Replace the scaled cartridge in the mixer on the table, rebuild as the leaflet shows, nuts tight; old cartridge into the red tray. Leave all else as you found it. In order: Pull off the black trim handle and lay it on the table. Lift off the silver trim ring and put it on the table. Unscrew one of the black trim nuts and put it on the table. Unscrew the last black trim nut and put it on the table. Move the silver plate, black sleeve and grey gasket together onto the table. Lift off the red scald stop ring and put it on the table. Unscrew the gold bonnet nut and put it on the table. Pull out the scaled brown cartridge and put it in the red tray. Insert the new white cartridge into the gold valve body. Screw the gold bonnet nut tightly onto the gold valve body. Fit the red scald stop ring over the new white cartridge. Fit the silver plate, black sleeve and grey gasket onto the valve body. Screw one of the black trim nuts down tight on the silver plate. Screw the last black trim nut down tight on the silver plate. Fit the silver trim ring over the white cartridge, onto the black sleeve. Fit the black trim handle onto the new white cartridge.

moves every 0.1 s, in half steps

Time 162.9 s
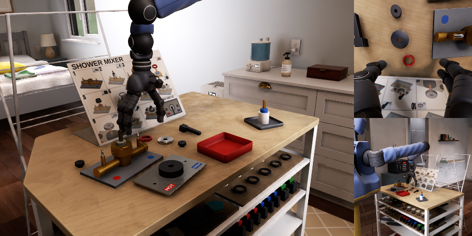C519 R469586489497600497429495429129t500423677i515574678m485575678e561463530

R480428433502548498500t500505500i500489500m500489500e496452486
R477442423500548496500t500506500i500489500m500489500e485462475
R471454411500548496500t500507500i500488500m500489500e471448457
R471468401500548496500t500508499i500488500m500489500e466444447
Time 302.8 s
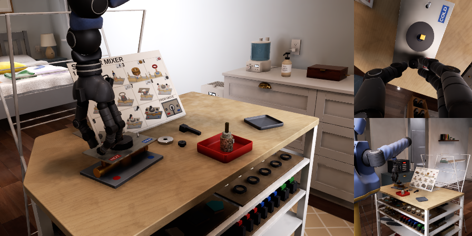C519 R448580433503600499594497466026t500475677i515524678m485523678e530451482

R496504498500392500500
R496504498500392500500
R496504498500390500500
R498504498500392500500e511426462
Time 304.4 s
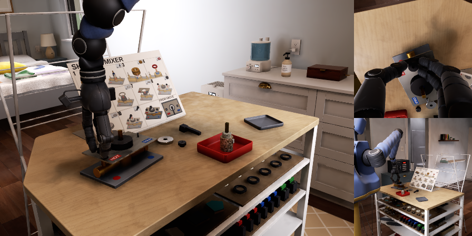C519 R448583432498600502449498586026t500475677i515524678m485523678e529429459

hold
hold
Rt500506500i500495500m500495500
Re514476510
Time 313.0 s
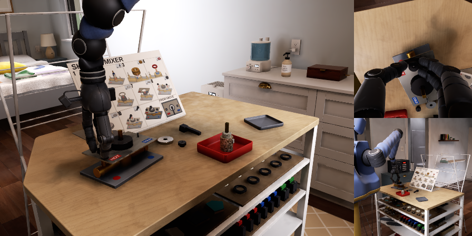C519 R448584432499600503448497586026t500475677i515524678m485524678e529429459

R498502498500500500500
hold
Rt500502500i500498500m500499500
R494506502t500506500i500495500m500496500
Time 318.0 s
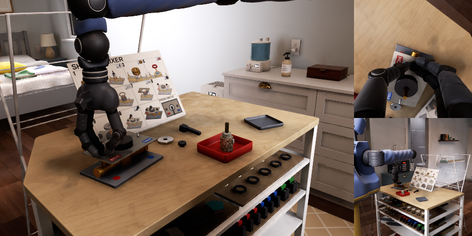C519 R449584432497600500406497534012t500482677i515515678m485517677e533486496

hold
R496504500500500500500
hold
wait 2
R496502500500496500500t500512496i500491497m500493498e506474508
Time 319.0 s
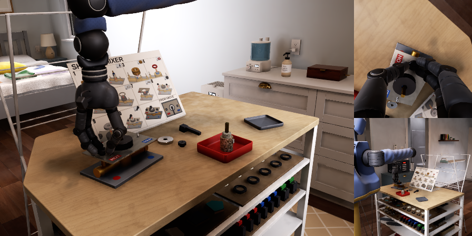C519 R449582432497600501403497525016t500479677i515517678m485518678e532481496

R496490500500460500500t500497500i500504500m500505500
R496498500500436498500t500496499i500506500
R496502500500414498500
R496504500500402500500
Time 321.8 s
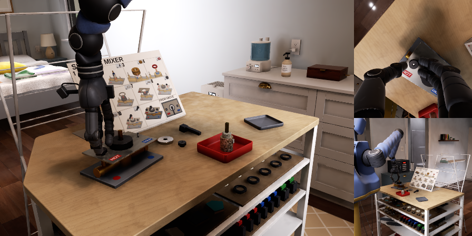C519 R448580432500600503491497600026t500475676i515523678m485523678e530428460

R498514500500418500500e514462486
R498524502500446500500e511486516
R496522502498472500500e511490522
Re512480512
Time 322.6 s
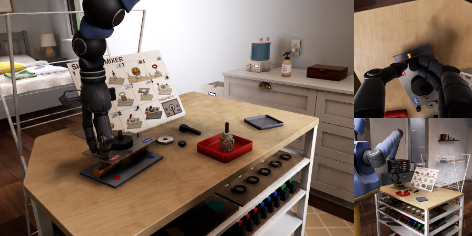C519 R448583432499600502448497586026t500475676i515523678m485523678e529430460

R496504502t500505500i500495500m500496500
Re514476510
Ri500495500m500496500
Rt500505500i500495500m500496500
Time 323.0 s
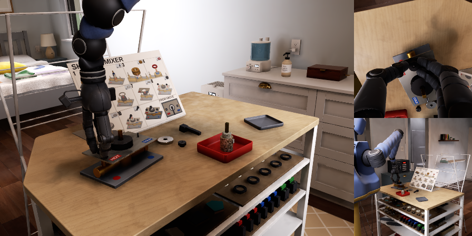C519 R448583432499600502449498586018t500479677i515519678m485520678e529430461

Rt500499500i500495500m500496500
Rt500499500i500495500m500496500
Rt500503499i500498499m500499500
Rt500511496i500495497m500496498
Rt500516494i500492496m500492496
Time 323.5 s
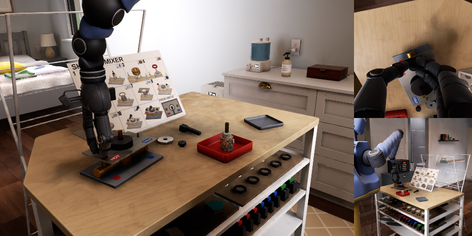C519 R448583432499600502449497586015t500480677i515516678m485518678e529430461

Rt500516494i500490496m500490496
R496502502500520500500
R494502502500562500500i500489496
R494504502500594500500t500513495
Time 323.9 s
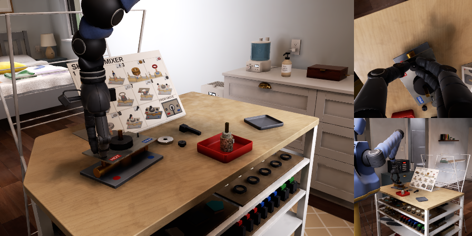C519 R448584432499600502466497594012t500482676i515516678m485517677e529432463

R494502502500606500500
R494502502500610500500
R494502502500610500500
R496502502500608500500
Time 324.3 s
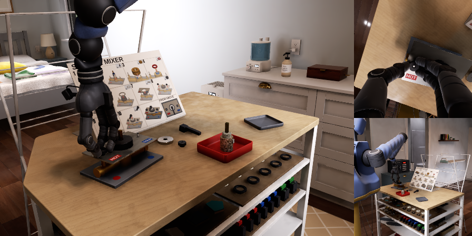C519 R448584432501600502543498590012t500482676i515515678m485517677e529441472

R496502502500608498500
R496502502500608498500
R496504502500608500500
R496504502500608500500
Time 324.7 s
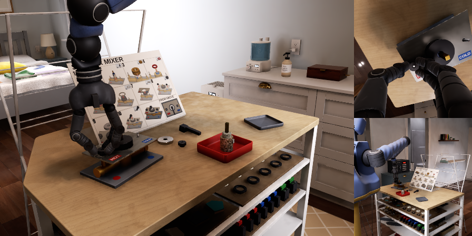C519 R448584432502600501595498532012t500481676i515515678m485516677e529452480

R498502502500608500500e513520540
R498502502500608498500
R498504500500606498500
R498502500500604500500e515518539
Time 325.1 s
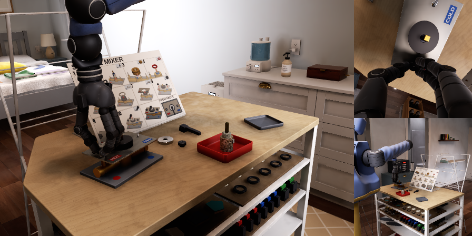C519 R448584433502600499589497455012t500481676i515515678m485516677e530461487

R498502500500602500500
R498502500500602500500
R498504500500602500500
R498502500500604500500e513516528
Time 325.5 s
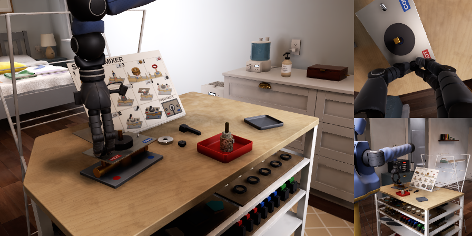C519 R448583433501600498543498410012t500482676i515515678m485517677e531470492

R498502500500602498500
R498504498498600498500
R498504498500598500500
R498502498500598500500e513510524
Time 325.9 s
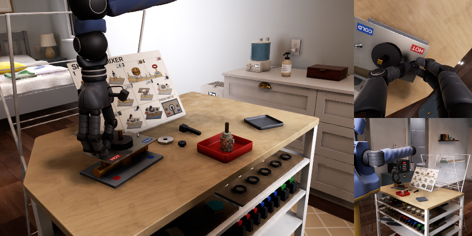C519 R449583433499600498461497408012t500482676i515515678m485517677e532477496

R496502498500598500500
R496502498500598500500
R496502498500598500500
R496502498500598500500
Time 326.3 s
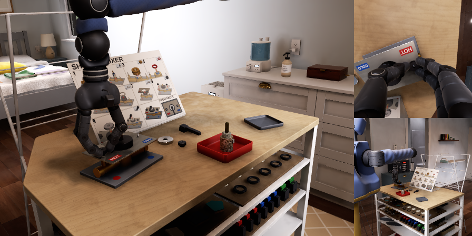C519 R449583433497600499410497456012t500482676i515516678m485517677e533483497

R496502498500598500500
R496502498500592500500
R494502500500586500500e502476506
R494502500500558498500
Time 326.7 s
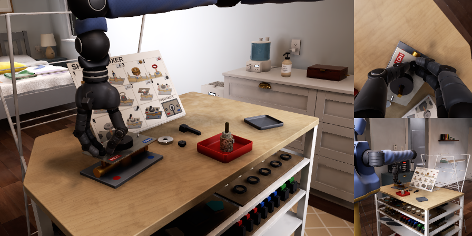C519 R449583432497600500403497522012t500481676i515515678m485516677e533486496

R496502500500524498500
hold
hold
R496502502500498500500t500509497i500494498m500495498e506474514
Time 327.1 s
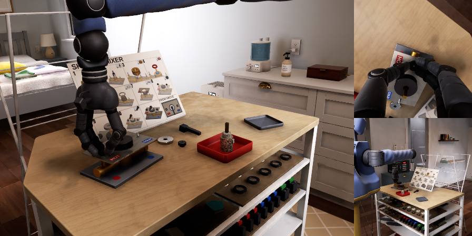C519 R449583432498600501406498533012t500481676i515515678m485516677e532486496

R496502500500494500500t500501500i500499500m500499500
R496498500500488500500t500499500i500501500m500501500e508452512
R496494500500480500500t500498500i500503500m500503500e508462512
R496488500500470500500t500497499i500504499m500504499
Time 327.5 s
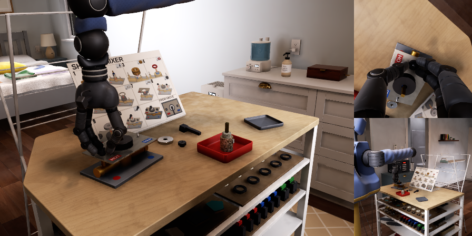C519 R449582432497600501403497525016t500479677i515517678m485517677e532481496

R496490500500460500500t500496499i500506499m500506500
R496496500500436498500i500505500
R496502500500414498500t500498500m500503501
R496504500500404500500
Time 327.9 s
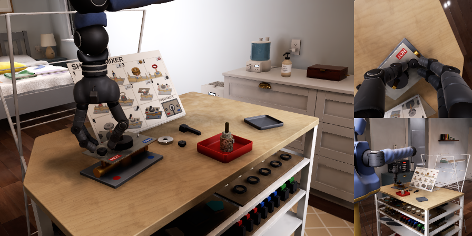C519 R449580433498600499402498481025t500475676i515522678m485522677e533478496

R496504500500402500500e508454508
R496504500500400500500m500501500
R494504500500400500500
R494504500500402498500e506450500
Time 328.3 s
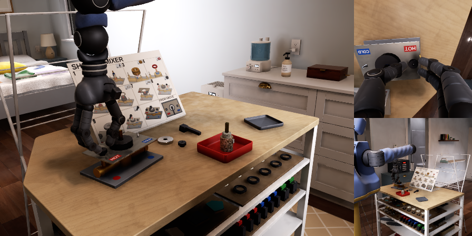C519 R449580433498600498440497420025t500475676i515523678m485523678e533472495

R494504500500402498500
R494504500500402500500
R494506500500400500500e506442494
R494502500500398500500
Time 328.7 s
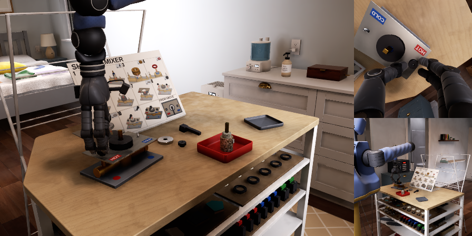C519 R448581433500600497508497400026t500475676i515523678m485524678e532464492

R494502498500396500500
R496504498500396500500
R494504498500396500500e505438482
R494504498500396500500
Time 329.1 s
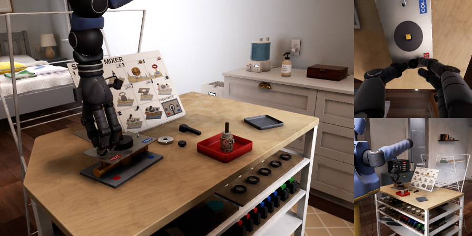C519 R448580433502600498575497434026t500475676i515523678m485524678e530456486

R496504498500396500500
R496504498500394500500e507430472
R496504498500392500500
R496504498500392500500
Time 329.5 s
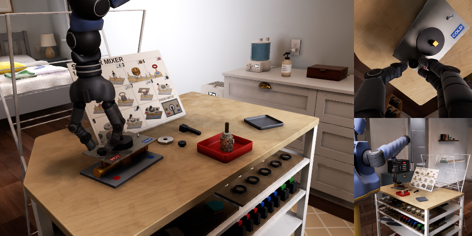C519 R448580432503600500600497506026t500475676i515523678m485524678e529446478

R496504498500392500500
R498504500500392500500
R498504498500392500500e513424460
R498504498500392500500
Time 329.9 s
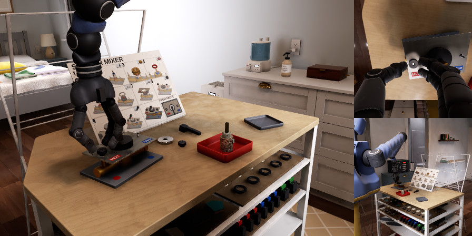C519 R448580432502600502565497576026t500475676i515523678m485524678e529437469

R498502498500392500500
R498504500500392500500
R498504502500392500500
R498506502500394500500
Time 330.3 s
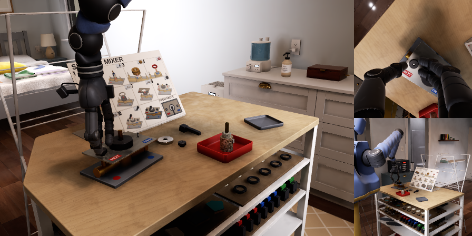C519 R448580432500600503491497600026t500475676i515523678m485524678e530429460

R498514502500418500500e517458485
R498524502500446500500e512484514
R496520502498472500500e511488522
R496510502e512478510
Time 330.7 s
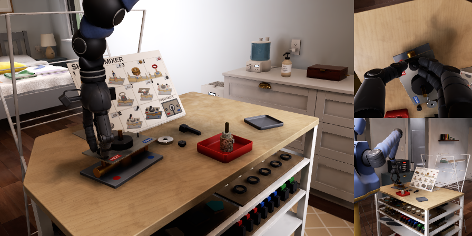C519 R448583432499600502449497586026t500475676i515523678m485524678e529429459

R496504500e514472504
hold
Rt500503500i500497500m500497500
Rt500505500i500495500m500496500
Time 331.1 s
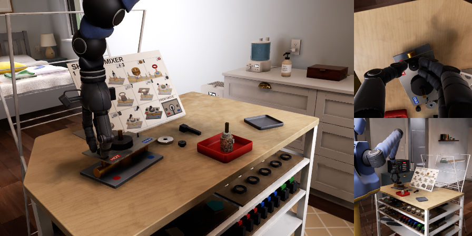C519 R448583432499600502448498586025t500476676i515523678m485523678e530429460

Rm500496500e514476512
Rt500505500i500495500m500496500
Rt500505500i500495500m500496500
Rt500499500i500495500m500496500
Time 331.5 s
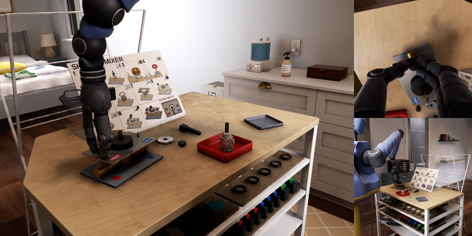C519 R448583432499600502448498586015t500480677i515517678m485519678e530430461

Rt500503499i500498500m500499500
Rt500510496i500493497m500494498
Rt500518493i500489495m500489496
Rt500520491i500486494m500486494
R496504500500504500500e514476510
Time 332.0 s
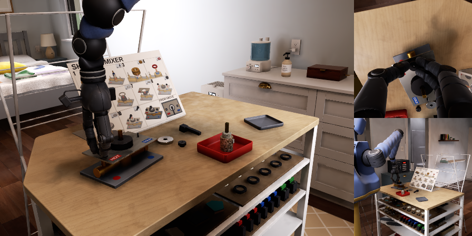C519 R448583432499600502448498586012t500482676i515516678m485517678e529430461

R496504500500538500500t500519492i500486494e510514556
R494504498500576500500m500487495e509562602
R496504502500598500500m500486495e509574600
R496504502500602498500
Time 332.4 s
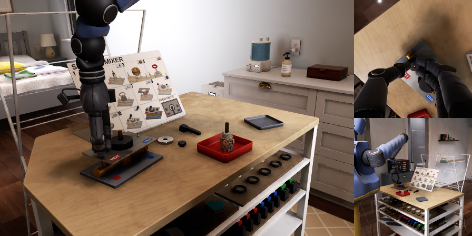C519 R448583432499600502491498600011t500483676i515516678m485517677e529444476

R496504500500604498500
R496504500500604500500
R496504500500604500500
R496504502500602498500
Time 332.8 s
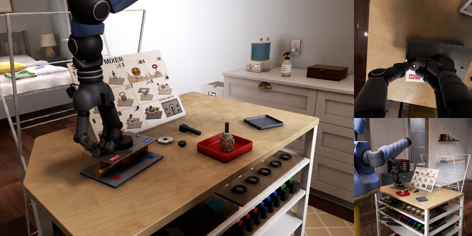C519 R448583432501600502562498578011t500483676i515516678m485517677e529454482

R498504502500596498500e507510522
R498504500500590498500
R498504500500590498500e511506526
R498504500500596500500
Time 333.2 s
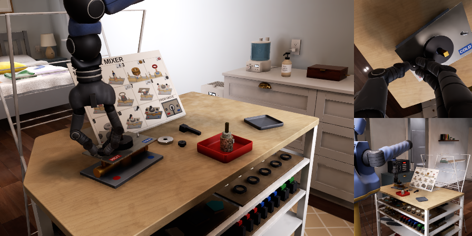C519 R447583432502600500598498521011t500482676i515515678m485516677e529461486

R500504500500600500500
R500504500500602498500
R500504500500602498500
R500504500500602498500e513514528
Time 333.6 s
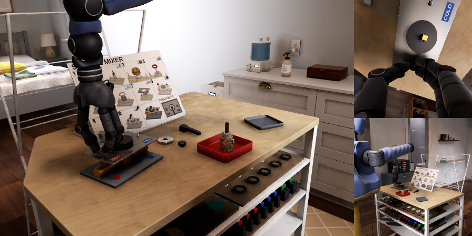C519 R448583433502600499586498450011t500482676i515515677m485516677e530469490

R500504498500594500500e513496524
R498504498500580500500e510462510
R498504498498568498500e508436500
R498504498498564498500e510444504
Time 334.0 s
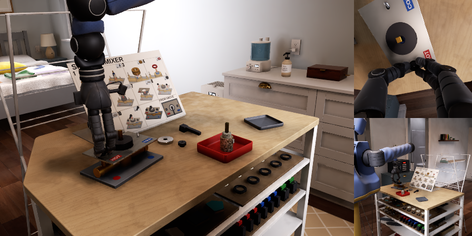C519 R448583433501600498543498410011t500482676i515515677m485516677e531467491

R498504498500564500500
R498504498500564500500
R498504498498564500500e513490522
R498504498498564500500
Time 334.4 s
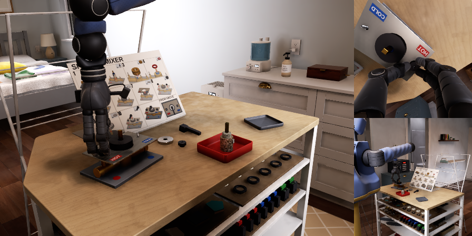C519 R448583433500600497497497400011t500482676i515515677m485516678e532467492

R498502498500564500500e510470510
R496504498500562498500e510474510
R496504496500562500500
R496504498500564500500e511498520
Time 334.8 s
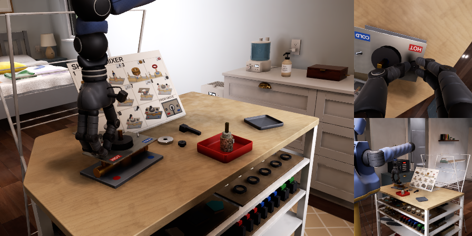C519 R449583433499600498452498412011t500482676i515515677m485516678e532467493

R496504498498564500500e512474514
R496504498498564500500e510470510
R496502498500564500500
R496504498500564500500e508478508
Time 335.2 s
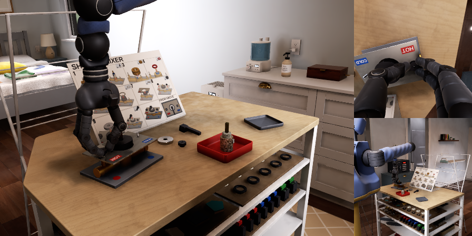C519 R449583433498600499417497444011t500482676i515515677m485517678e532467493

R494504498500564500500e508472506
R496502498500564500500e508478508
R494504500500556500500e508478508
R494504500500538500500e508466504
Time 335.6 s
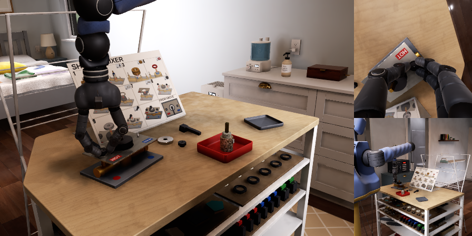C519 R449583432497600500401497484011t500482676i515514677m485517678e532465492

R494504500500526500500
R496504500500488500500e511490518
hold
hold
